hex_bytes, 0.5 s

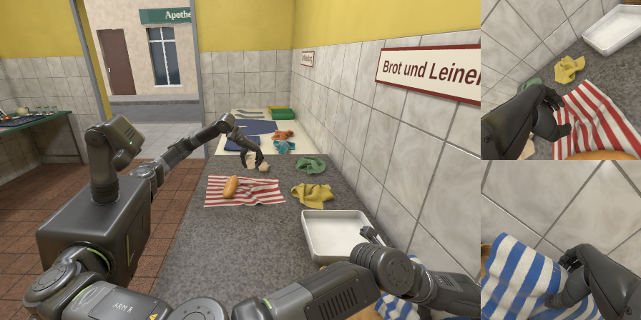R 395 464 289, 40 92 -2, 92 -40 -5, 60, tips 16 -4 124, 21 72 125, 4 72 125, -13 71 122, -28 68 109. L 36 461 970, 0 100 0, -100 0 -4, 35, tips 15 -22 124, 21 -72 125, 4 -72 125, -12 -72 122, -27 -75 109. Base. Camera 604, -1 41 91, 100 3 0

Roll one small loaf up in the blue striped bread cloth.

80372CAB77D58087F58668008008008008008008008008008008008008008008007FA7FE803800800800A16800800800800800800800800800800800800800800800800800800
